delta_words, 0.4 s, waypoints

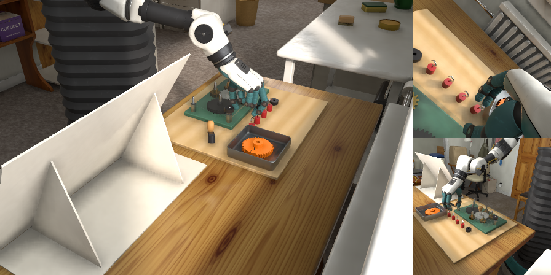R 105 488 865, 0 100 1, 94 0 -35, 37, tips 21 19 125, 24 70 125, 7 71 125, -10 40 66, -21 39 59. Base. Camera 550, 0 56 83, 100 -1 0

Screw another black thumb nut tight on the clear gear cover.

R left 32 down 1 near 15 tipnear 1 close 6t492506499i500499500m500500500r500501499l500500499 B500500499
